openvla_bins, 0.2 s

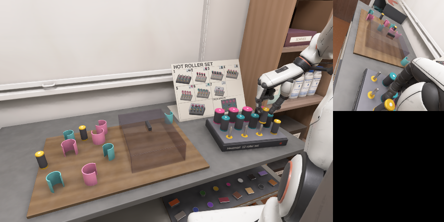R 409 -3 810, -3 88 48, -99 -9 10, 8, tips 18 48 176, 23 90 178, 9 64 89, -15 61 79, -31 59 72. Base. Camera 540, 2 -88 -47

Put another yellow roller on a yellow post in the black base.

128 135 131 129 126 131 0 128 128 128 128 128 128 128 128 128 128 128 128 128 128 128 128 128 128
